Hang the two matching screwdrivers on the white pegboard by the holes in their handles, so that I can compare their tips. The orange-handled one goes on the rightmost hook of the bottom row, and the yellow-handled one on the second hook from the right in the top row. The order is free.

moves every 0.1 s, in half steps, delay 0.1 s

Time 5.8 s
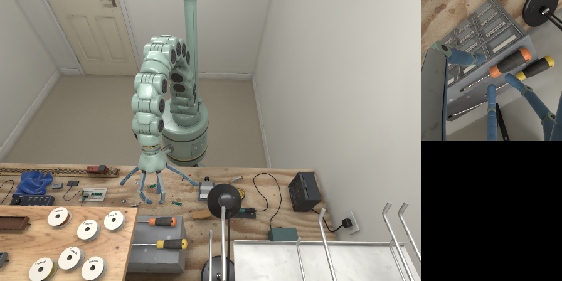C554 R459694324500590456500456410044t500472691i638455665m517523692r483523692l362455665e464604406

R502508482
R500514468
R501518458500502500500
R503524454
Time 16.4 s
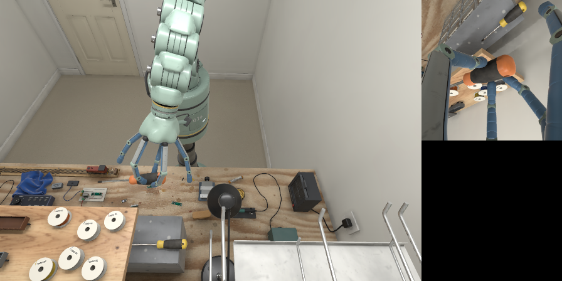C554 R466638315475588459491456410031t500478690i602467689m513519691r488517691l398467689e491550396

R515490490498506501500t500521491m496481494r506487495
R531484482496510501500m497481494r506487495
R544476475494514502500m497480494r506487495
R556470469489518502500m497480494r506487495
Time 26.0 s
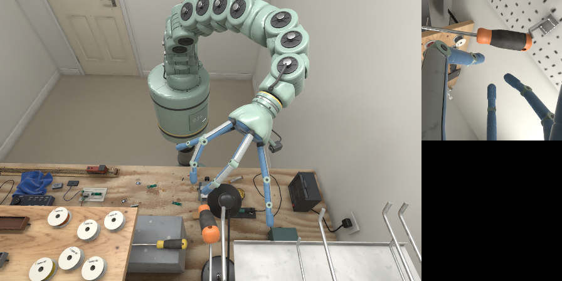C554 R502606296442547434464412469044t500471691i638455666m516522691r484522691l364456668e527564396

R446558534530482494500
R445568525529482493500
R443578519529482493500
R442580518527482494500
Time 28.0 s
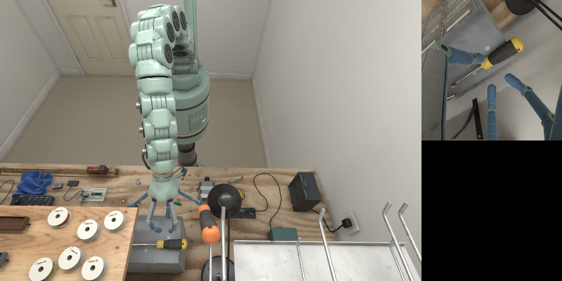C554 R471691298499591458500458409044t500472691i638455665m517523691r483523691l364456668e468581367

R504514492
hold
hold
hold
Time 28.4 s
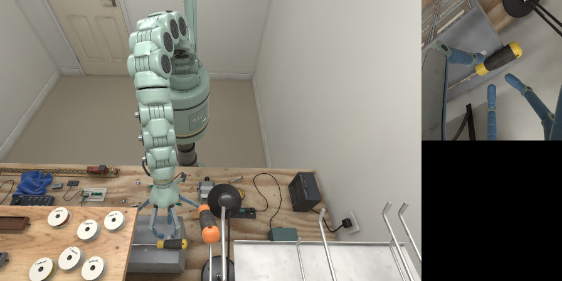C554 R473695296501590456503456410044t500472691i638455665m517523691r483523691l364456668e467585365

R502504496
R504510492
R505518487500502500500
R508524483
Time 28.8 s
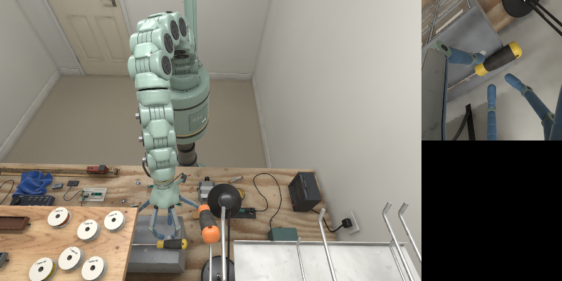C554 R473697295501590456503456410044t500472691i638455665m517523691r483523691l364456668e468587364

R509526482499502498500
R508524480499502498500
R507522481
R509520484
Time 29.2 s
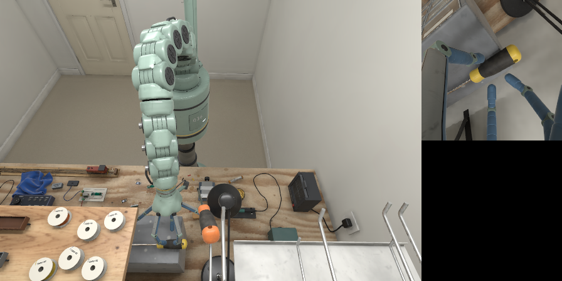C554 R474701291501590456501456410044t500472691i638455665m517523691r483523691l364456668e469592361

R508518487
R507514488
R505512489
R505512489
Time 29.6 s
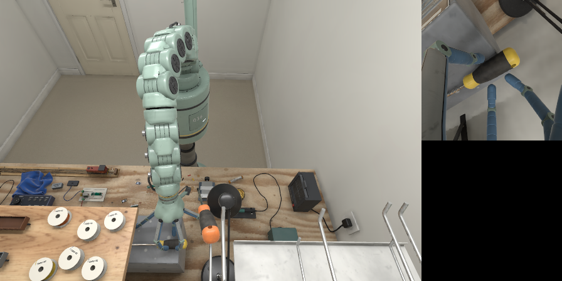C554 R476705289501590456501456410044t500472691i638455665m517523691r483523691l364456668e471596358

R503510491
R503506493
hold
hold
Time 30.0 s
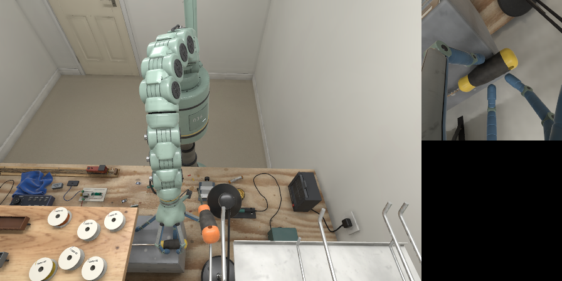C554 R477707286501590456501456410044t500472691i638455665m517523691r483523691l364456668e473598357

hold
R501504502t500501501m498498500r501498500l498499497
Rt500504500m497496500r503496500
R501504502t500504501m497496500
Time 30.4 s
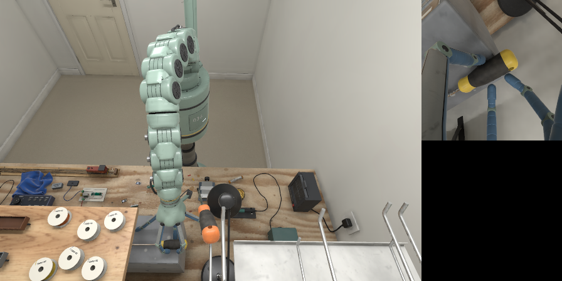C554 R477707287501590456501456410041t500475691i638455665m516522691r484522691l366456669e473598357

R501504502t500504500m497496500r503496500
Rt500498500m500500499r503496500
R500504500t500504499i499500501m497496498r502497499l494498494
Rt500512496i493502506m492490496r506491496l497499497
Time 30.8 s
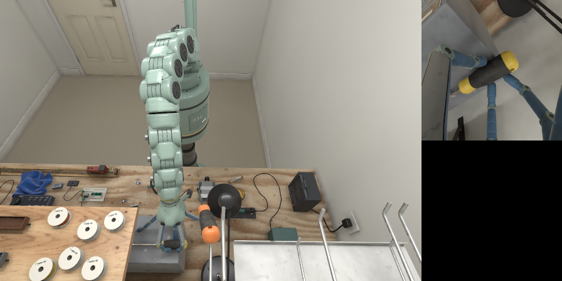C554 R477708287501590456501456410036t500477691i638455665m515521692r486519692l368457671e473598357

Rt500520493i491503508m489484494r510486493l502501501
Rt500521492i491503507m488483493r511484493l506502505
Ri491503507l506502505
R499498503i491503507m489485494l503501502
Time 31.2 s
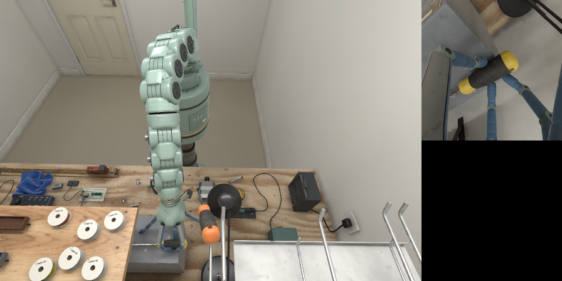C554 R477708287501590456501456410032t500478691i628458674m514519691r487518691l377460679e473598357

R499492506i491503506l502501501
R498482508i490503506r510486494l502501501
R498474508i490503506l506502504
R500472510t500522491i490503506m490485494l508502505
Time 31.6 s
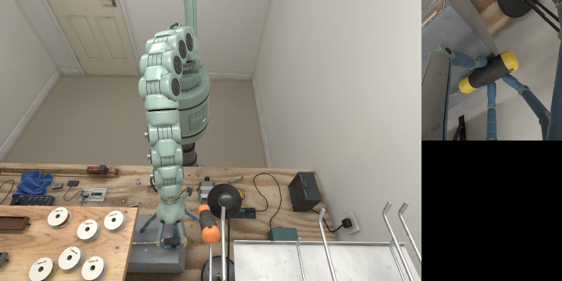C554 R477705289501590456501456410032t500478691i616462682m514519691r487518691l380461681e472596358

R500474510i490503505m490485494
R501478509i492503504m490485494
R502486506t500521492i495502502m490485494l503501501
hold
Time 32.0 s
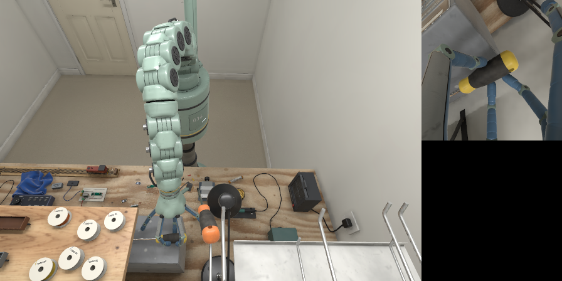C554 R477700290501590456501456410032t500478691i605466688m514519691r487518691l387463685e471591360

Rm490485494r509486494l503501501
Rt500522491m490485494r509486494l505502502
hold
R499498503m491485494r509486494l506502502
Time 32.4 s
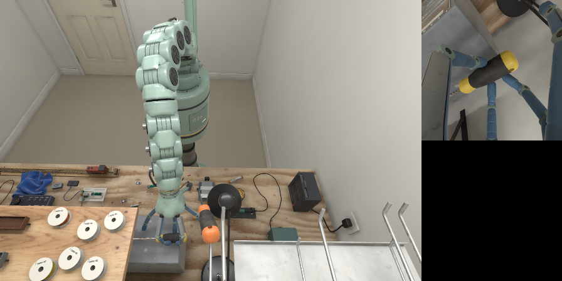C554 R477700290501590456501456410032t500478691i603467689m514519691r487518691l393465687e471591361

R500490507500502500500m491485494r509486494
R500480514m491485494r509485494
R500464524502504499500m491485494r509485494
R499448534501504497500m491485494r509485494
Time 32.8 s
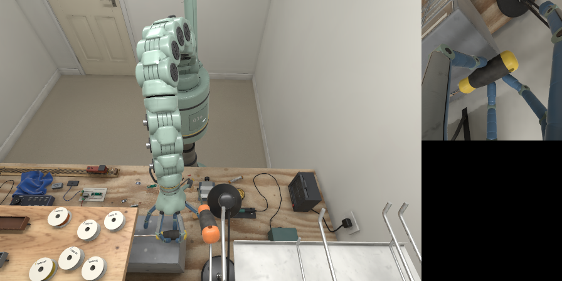C554 R477697293501590456500456410032t500478691i603467689m514519691r487518691l398467689e471588362

R500432546501506497500m491485494r509485494
R501424555501506497500m491485494r509485494
R502416557502508496500m491485495r509485494
R503414558502508496500m491485495r509485494
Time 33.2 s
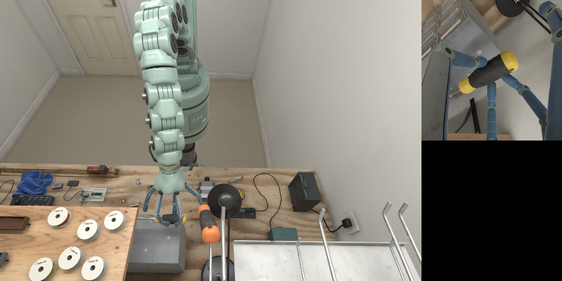C554 R477683303500589455495455411032t500478691i603467689m514519691r487518691l398467689e471575372

R501414559502508496500m491485494r509485494
R503414561502506496500m491484494r508485494
R505412554502506496500m492484494r508485494e484440573
R507414550502508496500m492484494r508485494e489446570
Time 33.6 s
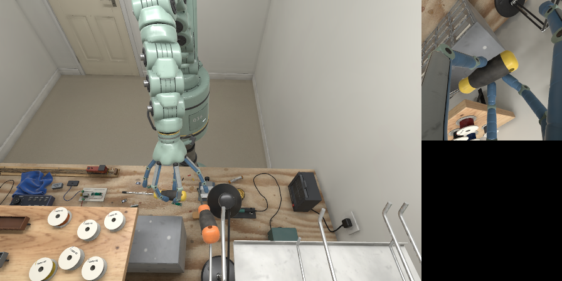C554 R477664316500589455489455411032t500478691i603467689m514519691r487518691l398467689e470560388

R514416542500506500500m492484494r508485494e503450565
R523412528496506501500m492484494r508485494
R534414511492504503500m492484494r508485494
R542412494489504505500m492484494r508485494
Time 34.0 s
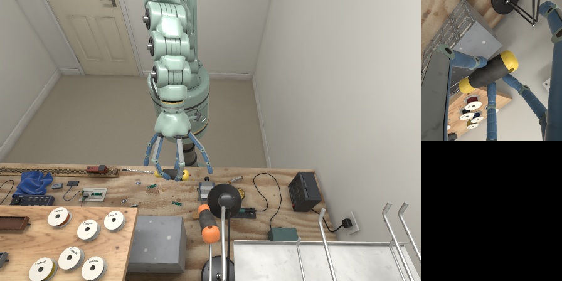C554 R480645324498588452484452414032t500478691i603467689m514519691r487518691l398467689e471549403

R548414485487504506500m492484494r508485494
R550414478484502506500m492484494r508485494
R551412475482502505500m492484494r508485494
R551416475483502507500m492484494r508485494
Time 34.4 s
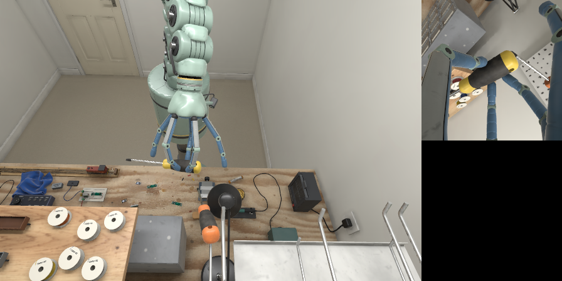C554 R490626320493582443484443420032t500478691i603467689m514519691r487518691l398467689e482542410

R553416471482502505500m492484494r508485494
R553420467480502506500m493484494r508484494
R550426464479504505500m493484494r508484494
R553428457478504503500m493484494r507484494
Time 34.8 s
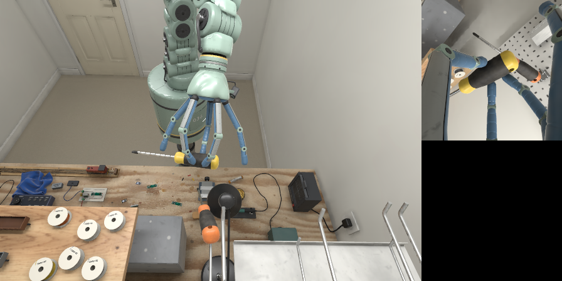C554 R501608313488573433485432428032t500478691i603467689m514519691r487518691l398467689e493539414

R554430451478502503500m493484494r507484494
R553430450477502501500m493484494r507484494
R553432450477502501500m493484494r507484494
R553434450477504501500m493484494r507484494
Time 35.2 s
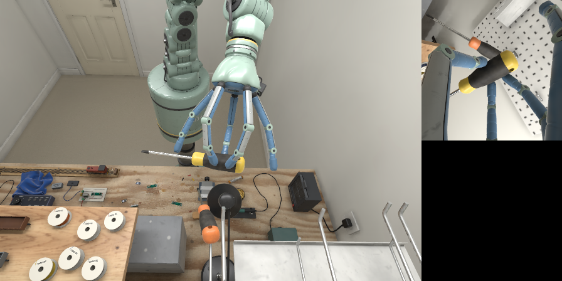C554 R512592302485562423484422440032t500478691i603467689m514519691r487518691l398467689e504540412

R555430449475504502500m493484494r507484494
R553434450475502502500m493484494r507484494
R550436449475502502500m493484495r507484494
R547440449478502503500m494484495r507484494
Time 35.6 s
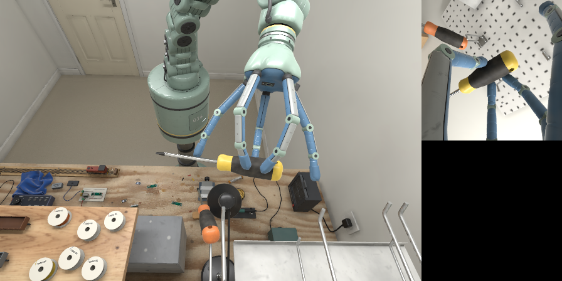C554 R524576290482549415484413453032t500478691i603467689m514519691r487518691l398467689e514544405

R540454452482502502500m494484494r507484494
R532466454484500501500m494483494r507484494
R519476463487500502500m494483494r507484494
R510486472491500501500m494483494r506484494
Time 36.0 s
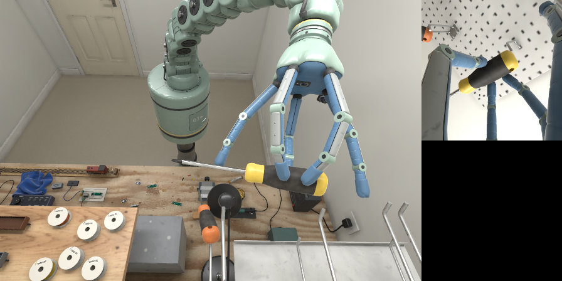C554 R533566279480538410484408464032t500478691i603467689m514519691r487518691l398467689e521554391

R501500480m494483494r506484494
R498498487m494483495r506484494
Rm494483495r506484494
R499502498498500501500m494483494r506484494
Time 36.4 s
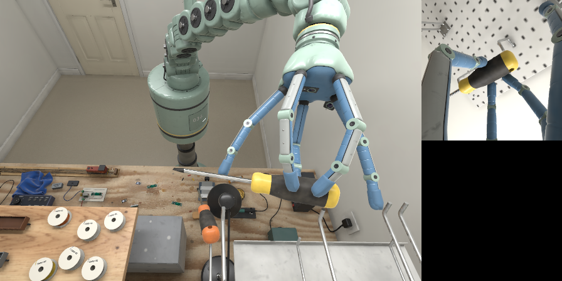C554 R533565277480537409484407466032t500478691i603467689m514519691r487518691l398467689e522557388

R502502499498500501500m494483494r506484494
R500500500m494483494r506484494
Rm494483494r506484494
R500502500500498500500m495483494r506484494
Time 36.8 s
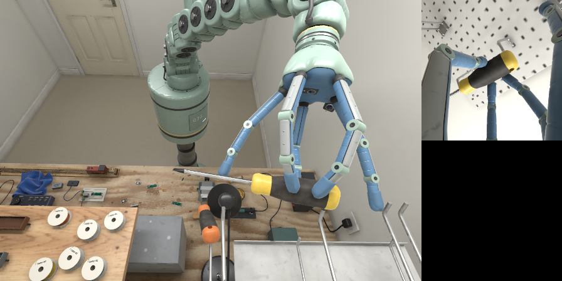C554 R533566276480536409485407466032t500478691i603467689m514519691r487518691l398467689e522557388

R502504499m495483494r506484494
R502504499497496499500m495483494r506483494
R503506498497494499500m495483494r506483494
R499508498m495483494r506483494
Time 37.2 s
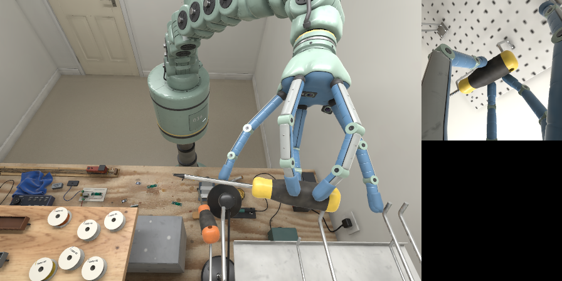C554 R533566276482535408485407467032t500478691i603467689m514519691r487518691l398467689e521556389

R499508496m495483494r505483494
R502510492m495483494r505483494
R501510494m495483494r505483494
R501506497m495483495r505483494
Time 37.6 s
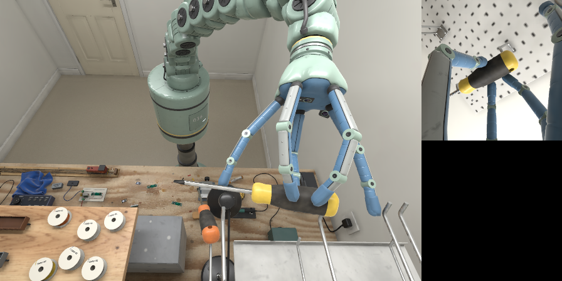C554 R533569275483535408485407467032t500478691i603467689m514519691r487518691l398467689e520555390

R499504498m495483495r505483494
Rm496483494r505483494
Rm495482494r505483494
Rm496482494r505483494
Rm496482494r505483494
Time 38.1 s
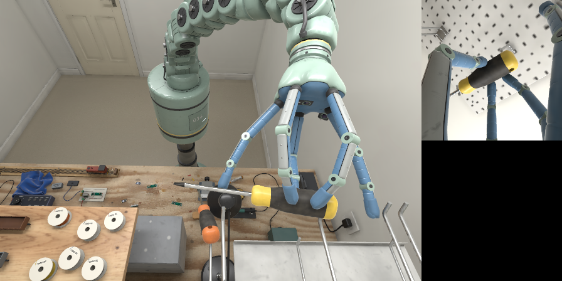C554 R533569274483535408485407467032t500478691i603467689m514519691r487518691l398467689e520555390

Rm496482494r505483494
R502502499m496482495r505483494
R501504497m496482495r505483494
R499508496499500498500m496482494r505483494
R499508496497500499500m496482494r504483494
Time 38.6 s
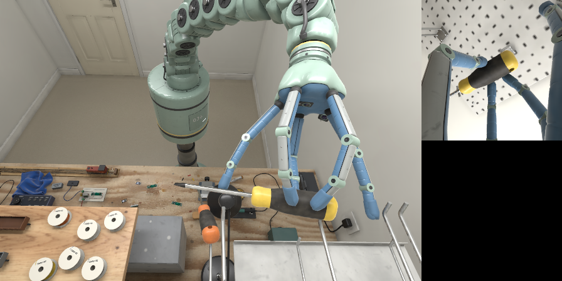C554 R533570274483535408485407467032t500478691i603467689m514519691r487518691l398467689e521556389

R498510497m496482494r504483494
R501510497497502499500m496482494r504483494
R502508496t500523491m496482494r504483494
R503508498494500499500m496481494r504482494
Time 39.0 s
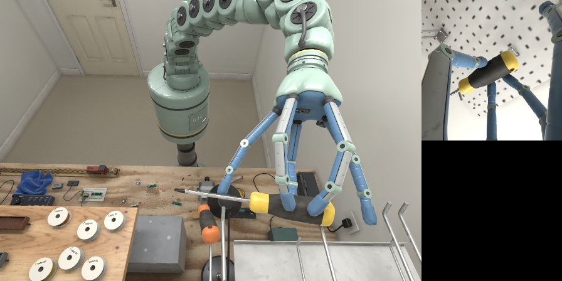C554 R533572273482533407484406469032t500478691i603467689m514519691r487518691l398467689e521557390

R502506499494500499500t500522491m496481494r504482494
R500506500496500501500m496481494r504482494
R500506500496500501500m496481494r504482494
R500506500m496481494r504482494
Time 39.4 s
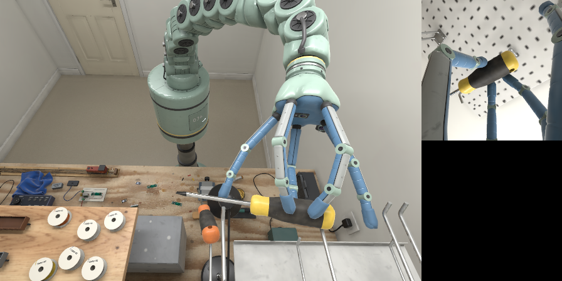C554 R533573272482530406484405473032t500478691i603467689m514519691r487518691l398467689e521558391

R500502500498500501500m496480494r504482494
Rm496480494r504482494
Rm496480494r504482494
Rm496480494r504482494
